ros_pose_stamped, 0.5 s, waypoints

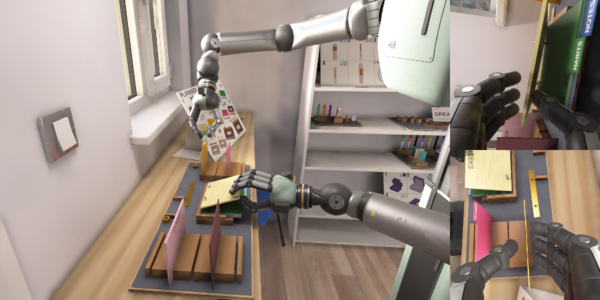R 604 -218 159, 1 54 -84, 100 0 1, 16, tips 0 -18 145, 23 16 146, 0 16 147, -23 15 147. L 482 31 84, 97 -22 -10, -10 -2 -99, 11, tips 0 16 144, 23 -14 146, 0 -14 146, -23 -14 147. Base. Camera 473 642 455, 7 -92 -38, -100 -7 0
right_pose: {position: {x: 0.6040, y: -0.2178, z: 0.1589}, orientation: {x: -0.678, y: -0.678, z: -0.202, w: 0.198}}
right_gripper: {position: 0.0158}
right_thumb: {thumb_x: 0.0000, thumb_y: -0.0176, thumb_z: 0.1446}
right_index: {index_x: 0.0230, index_y: 0.0158, index_z: 0.1462}
right_middle: {middle_x: 0.0000, middle_y: 0.0159, middle_z: 0.1466}
right_ring: {ring_x: -0.0230, ring_y: 0.0155, ring_z: 0.1470}
left_pose: {position: {x: 0.4822, y: 0.0309, z: 0.0845}, orientation: {x: -0.475, y: 0.568, z: -0.535, w: 0.407}}
left_gripper: {position: 0.0115}
left_thumb: {thumb_x: 0.0000, thumb_y: 0.0155, thumb_z: 0.1441}
left_index: {index_x: 0.0230, index_y: -0.0139, index_z: 0.1462}
left_middle: {middle_x: 0.0000, middle_y: -0.0137, middle_z: 0.1462}
left_ring: {ring_x: -0.0230, ring_y: -0.0135, ring_z: 0.1465}
base: {forward: 0.0000, left: 0.0000, turn_left: 0.000}

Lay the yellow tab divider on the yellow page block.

right_pose: {position: {x: 0.6039, y: -0.2175, z: 0.1591}, orientation: {x: -0.679, y: -0.679, z: -0.202, w: 0.196}}
right_gripper: {position: 0.0159}
right_thumb: {thumb_x: 0.0000, thumb_y: -0.0182, thumb_z: 0.1447}
right_index: {index_x: 0.0230, index_y: 0.0155, index_z: 0.1461}
right_middle: {middle_x: 0.0000, middle_y: 0.0166, middle_z: 0.1467}
right_ring: {ring_x: -0.0230, ring_y: 0.0151, ring_z: 0.1461}
left_pose: {position: {x: 0.4393, y: 0.0312, z: 0.0855}, orientation: {x: -0.474, y: 0.567, z: -0.536, w: 0.407}}
left_gripper: {position: 0.0139}
left_thumb: {thumb_x: 0.0000, thumb_y: 0.0164, thumb_z: 0.1449}
left_index: {index_x: 0.0230, index_y: -0.0142, index_z: 0.1460}
left_middle: {middle_x: 0.0000, middle_y: -0.0140, middle_z: 0.1461}
left_ring: {ring_x: -0.0230, ring_y: -0.0148, ring_z: 0.1465}
base: {forward: 0.0000, left: 0.0001, turn_left: 0.000}
